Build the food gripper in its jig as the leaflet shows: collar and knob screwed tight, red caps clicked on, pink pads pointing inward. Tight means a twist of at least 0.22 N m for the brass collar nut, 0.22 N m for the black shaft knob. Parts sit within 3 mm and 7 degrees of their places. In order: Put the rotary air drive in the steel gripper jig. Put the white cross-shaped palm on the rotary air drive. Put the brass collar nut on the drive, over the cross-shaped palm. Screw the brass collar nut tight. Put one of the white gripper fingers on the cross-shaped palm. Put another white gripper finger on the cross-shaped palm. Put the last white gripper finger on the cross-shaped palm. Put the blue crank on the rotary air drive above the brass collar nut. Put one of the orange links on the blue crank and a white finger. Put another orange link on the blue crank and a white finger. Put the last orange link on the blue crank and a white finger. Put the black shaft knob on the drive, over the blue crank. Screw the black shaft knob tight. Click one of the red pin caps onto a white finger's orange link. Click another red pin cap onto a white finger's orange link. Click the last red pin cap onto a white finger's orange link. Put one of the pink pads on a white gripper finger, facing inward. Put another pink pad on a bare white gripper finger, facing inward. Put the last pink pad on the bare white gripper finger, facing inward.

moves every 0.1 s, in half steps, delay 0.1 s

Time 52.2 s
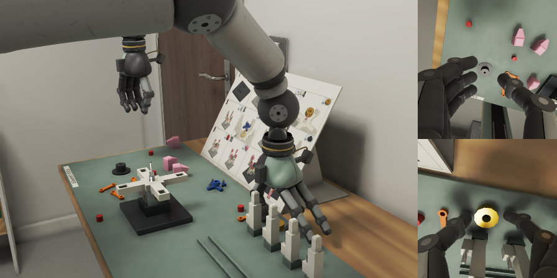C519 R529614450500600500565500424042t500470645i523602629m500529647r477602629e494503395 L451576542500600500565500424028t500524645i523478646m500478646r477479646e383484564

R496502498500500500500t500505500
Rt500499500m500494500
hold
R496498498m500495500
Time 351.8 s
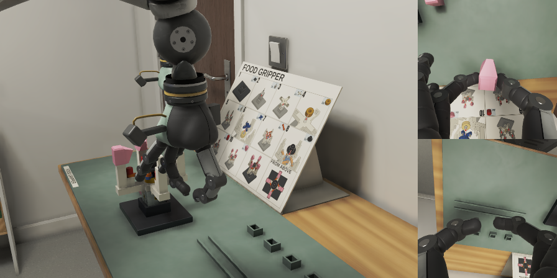C519 R490575400500600500435500576014t500483629i523602629m500515631r477602629e477481331 L475582527500600499472501596016t500518644i523422645m500484645r477422645e409487551

L508450393498490499500e535456448
L509454392498490499500e539466445
L508462389500490500500e539464436
L509468387500490500500e542466429
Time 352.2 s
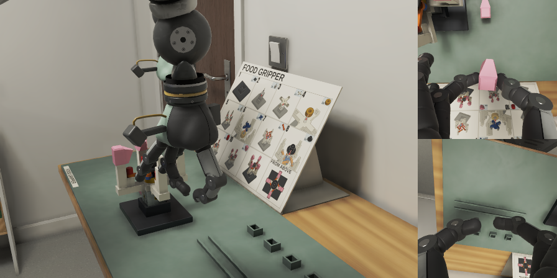C519 R490576400500600500435500576014t500483629i523602629m500515631r477602629e477481331 L477572503500600500465500594016t500518644i523422645m500484645r477422645e417477540

L508478389500492500500e542484434
L506490403498492499500e539500445
L503506433e529510461
L501512465498498499500e519512478
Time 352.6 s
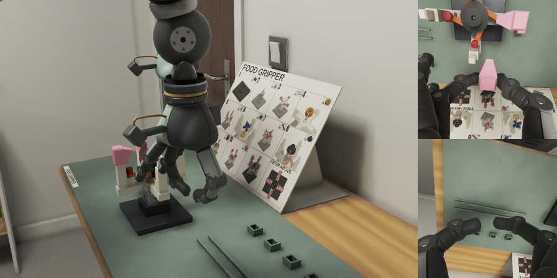C519 R490576400500600500435500576014t500483629i523602629m500515631r477602629e477481331 L479567479500600500459500591016t500518644i523422645m500484645r477422645e425472526

L499508488
hold
hold
hold
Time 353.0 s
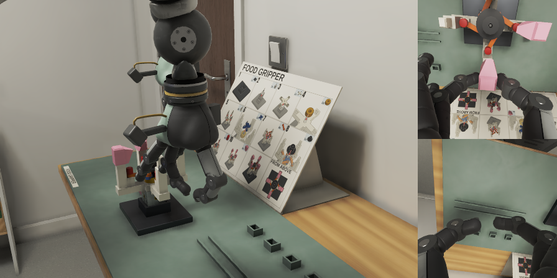C519 R490576400500600500435500576014t500483629i523602629m500515631r477602629e477481332 L480569474500600500458500591016t500518644i523422645m500484645r477422645e428474523

hold
L497500501
hold
hold
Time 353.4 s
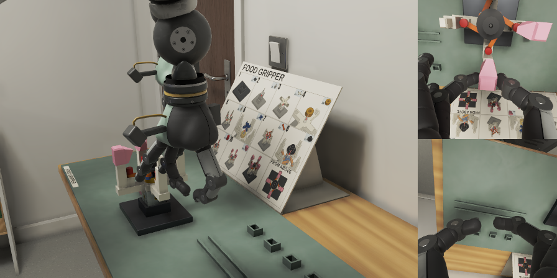C519 R490576400500600500435500576014t500483629i523602629m500515631r477602629e477481331 L480569474500600500458501591016t500518644i523422645m500484645r477422645e428474523

hold
hold
L495498502
hold
L496498503
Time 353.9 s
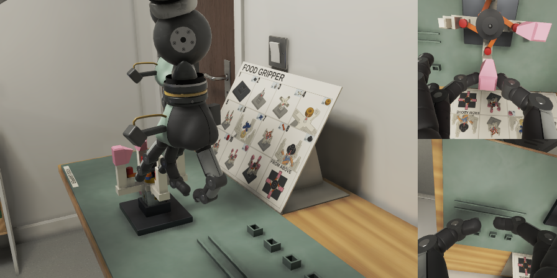C519 R490576400500600500435500576014t500483629i523602629m500515631r477602629e477481331 L480570475500600500458501591016t500518644i523422645m500484645r477422645e428474523

hold
hold
L500502500495498506500
L502506501490498511500
L501506503492498507500
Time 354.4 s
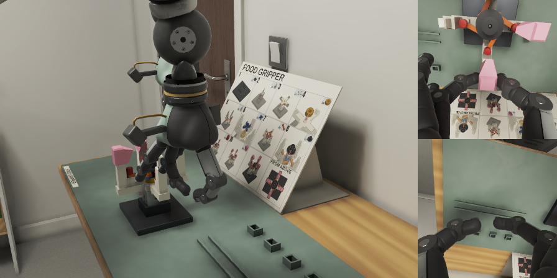C519 R490576400500600500435500576014t500483629i523602629m500515631r477602629e477481331 L480570475498600498458501591016t500518644i523422645m500484645r477422645e428475523

L499506502
L497512501
L496518500
L496522500
